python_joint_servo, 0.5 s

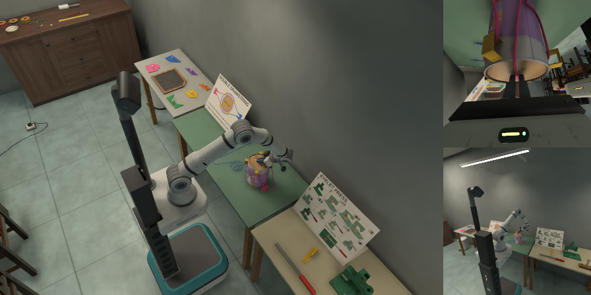R joints 15 51 90 35 74 31, 572 -7 203, -29 64 -71, -91 -41 0, 7. Torso joints 611. Base. Camera -224 -936 1718, 33 57 -76, 86 -52 -2
arm.servo_j([0.256, 0.882, 1.579, 0.607, 1.290, 0.536])
arm.gripper.move(0.007)
torso.move(0.611)
base.move(0.000, 0.000, 0.000)

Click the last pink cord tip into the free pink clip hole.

arm.servo_j([0.186, 0.813, 1.529, 0.360, 1.305, 0.467])
arm.gripper.move(0.000)
